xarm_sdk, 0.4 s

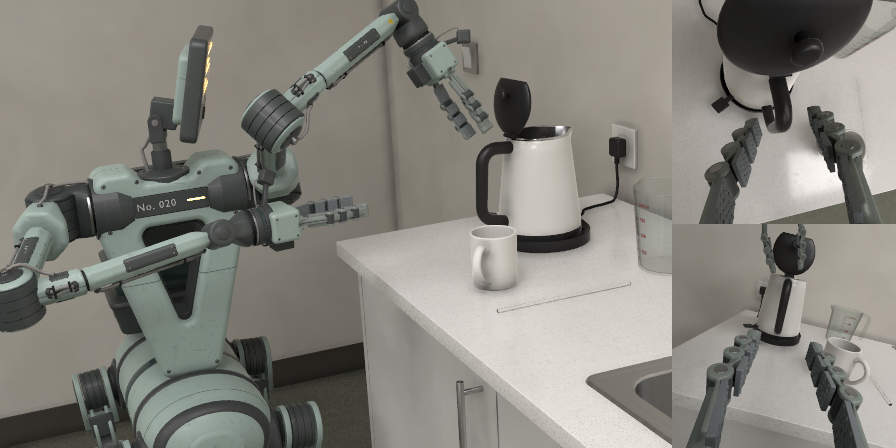R 356 275 142, -11 99 0, 99 11 0, 53. L 309 542 243, 25 45 -86, 94 9 33, 53. Camera 2044 -276 642, -92 28 -28, 32 94 -8
right.set_servo_cartesian([355.6, 275.1, 142.4, -103.5, -89.9, 19.8])
right.set_gripper_position(385)
left.set_servo_cartesian([308.6, 542.3, 242.7, 159.1, -23.5, 104.2])
left.set_gripper_position(391)

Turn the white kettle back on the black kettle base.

right.set_servo_cartesian([355.7, 275.2, 142.6, -115.6, -89.9, 32.0])
left.set_servo_cartesian([317.6, 561.9, 208.0, 159.2, -23.5, 104.2])
